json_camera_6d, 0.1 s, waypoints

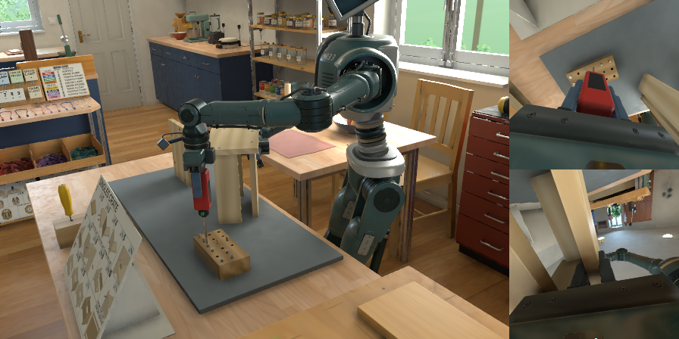R -4 -47 1605, -2 37 -93, 100 -4 -3, 18. L -145 52 1246, 3 93 37, 11 -37 92, 42. Base. Camera 737, -5 -93 -37
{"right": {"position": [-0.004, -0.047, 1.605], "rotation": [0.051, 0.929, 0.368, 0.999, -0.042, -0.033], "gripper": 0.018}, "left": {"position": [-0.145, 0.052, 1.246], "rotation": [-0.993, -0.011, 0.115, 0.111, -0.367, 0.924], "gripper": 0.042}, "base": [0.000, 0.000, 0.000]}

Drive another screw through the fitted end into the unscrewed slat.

{"right": {"position": [-0.004, -0.045, 1.607], "rotation": [0.056, 0.927, 0.372, 0.998, -0.046, -0.036], "gripper": 0.000}, "left": {"position": [-0.144, 0.055, 1.246], "rotation": [-0.993, -0.008, 0.116, 0.111, -0.366, 0.924], "gripper": 0.032}, "base": [0.000, 0.000, 0.000]}
